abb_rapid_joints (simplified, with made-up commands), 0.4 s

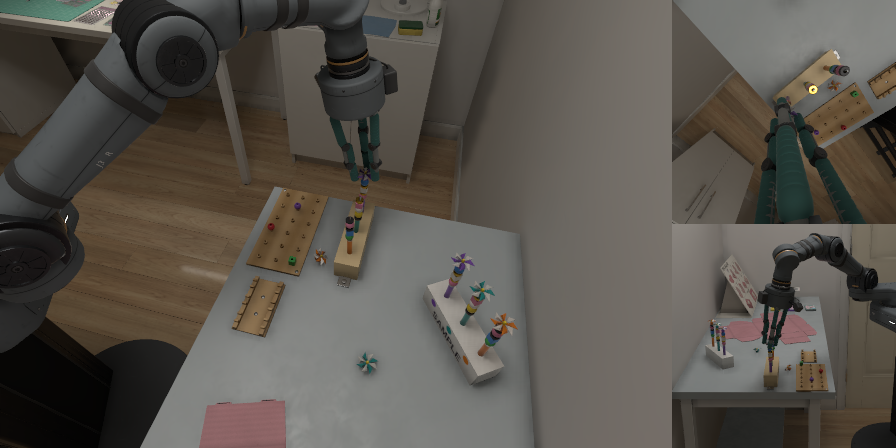R joints 17 -44 50 49 -35 89 24, 689 141 159, 18 -9 -98, -37 -93 2, 29. Torso joints 693. Base. Camera 536 -385 647, 12 63 -77, 99 -17 1
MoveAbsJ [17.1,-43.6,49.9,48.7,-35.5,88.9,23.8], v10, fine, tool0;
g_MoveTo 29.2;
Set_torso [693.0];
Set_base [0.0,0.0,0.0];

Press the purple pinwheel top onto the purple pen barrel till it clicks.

MoveAbsJ [15.2,-40.2,49.9,47.0,-34.2,92.2,20.2], v40, fine, tool0;
g_MoveTo 0.0;
Set_base [-0.1,0.0,0.0];
